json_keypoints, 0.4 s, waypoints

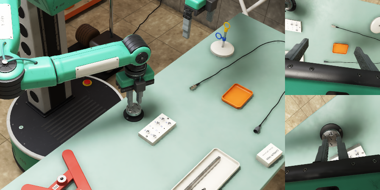R 553 -150 59, 2 -1 -100, 39 92 0, 20. L 610 70 271, 0 0 -100, 0 100 0, 110. Camera 1256 -955 1150, -45 54 -71, 74 67 4
{"right": {"points": [550.8, -149.6, 179.2, 544.7, -168.8, 59.2, 560.5, -131.7, 59.3]}, "left": {"points": [610.6, 70.3, 390.8, 610.5, 135.5, 270.9, 610.4, 5.5, 270.7]}}

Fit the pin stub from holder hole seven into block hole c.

{"right": {"points": [539.3, -144.8, 173.1, 530.1, -162.8, 53.2, 550.1, -127.9, 53.1]}, "left": {"points": [610.9, 70.4, 390.5, 610.8, 135.6, 270.6, 610.8, 5.6, 270.4]}}
